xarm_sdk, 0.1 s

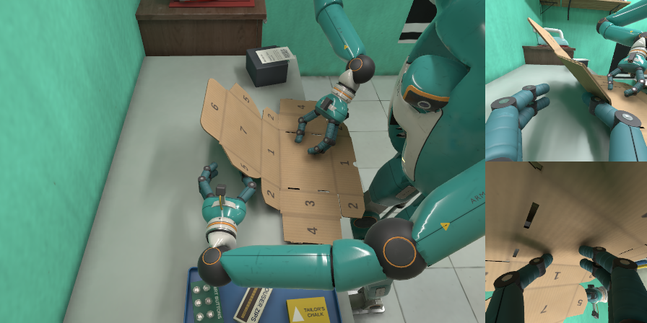R 326 -62 824, 54 43 -73, -56 83 7, 40, tips 0 -29 145, 12 27 145, -12 29 146. L 537 92 894, -7 -99 -9, -100 7 -1, 48, tips 0 32 145, 12 -33 146, -12 -33 146. Base. Camera 514 585 1500, -1 -65 -76, -100 2 0
right.set_servo_cartesian([325.9, -61.8, 824.1, 174.5, 43.1, -149.8])
right.set_gripper_position(267)
right.move_thumb(0.0, -29.0, 145.3)
right.move_index(11.5, 26.8, 145.2)
right.move_middle(-11.5, 28.5, 146.3)
left.set_servo_cartesian([536.6, 91.9, 893.8, -174.6, -85.0, -99.5])
left.set_gripper_position(324)
left.move_thumb(0.0, 32.4, 145.3)
left.move_index(11.5, -32.9, 146.2)
left.move_middle(-11.5, -32.8, 146.1)
base.move(0.0, 0.0, 0.0)

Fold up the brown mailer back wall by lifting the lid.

right.set_servo_cartesian([326.8, -63.1, 815.2, 174.7, 42.4, -150.1])
right.set_gripper_position(278)
right.move_thumb(0.0, -29.1, 146.0)
right.move_index(11.5, 27.7, 146.3)
right.move_middle(-11.5, 28.6, 146.2)
left.set_servo_cartesian([501.3, 79.4, 917.7, -175.6, -87.1, -108.4])
left.set_gripper_position(344)
left.move_thumb(0.0, 34.9, 146.3)
left.move_index(11.5, -33.1, 146.3)
left.move_middle(-11.5, -33.1, 146.1)
base.move(-0.1, -0.2, 0.0)
